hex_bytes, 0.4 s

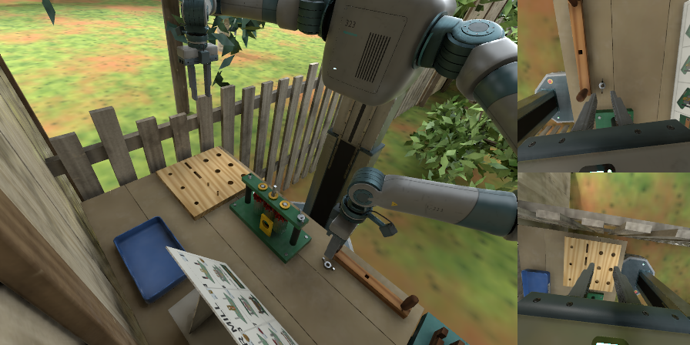R -181 387 861, 0 100 0, 74 0 68, 45. L 271 609 377, 0 100 1, -68 1 -74, 33. Base. Camera 683, 6 66 75, 100 -9 0

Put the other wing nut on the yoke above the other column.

800800800800800800A6783C7DD9847FF7FF7ECBE6800800800
